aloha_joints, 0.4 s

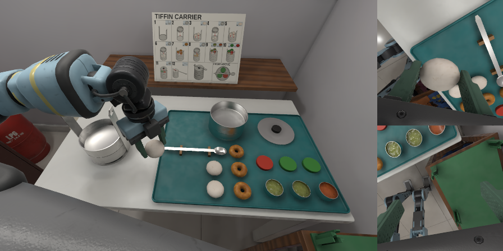R joints 10 121 24 126 119 -79 43, 368 -342 317, 0 0 -100, 0 -100 0, 110. L joints 104 50 -80 123 -90 91 131, 401 187 178, -6 -10 -99, 85 -52 0, 54. Torso joints 427. Base. Head 16 49. Camera 178 21 573, 63 18 -76, 27 -96 0
[1.808, 0.878, -1.402, 2.148, -1.574, 1.582, 2.285, 0.49, 0.183, 2.117, 0.419, 2.196, 2.076, -1.373, 0.755, 1.00, 0.427, 0.000, 0.000, 0.000, 0.275, 0.863]

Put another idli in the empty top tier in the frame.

[1.916, 1.029, -1.317, 2.117, -1.472, 1.733, 2.136, 0.47, 0.183, 2.118, 0.419, 2.197, 2.076, -1.373, 0.756, 1.00, 0.427, 0.000, 0.000, 0.000, 0.274, 0.863]
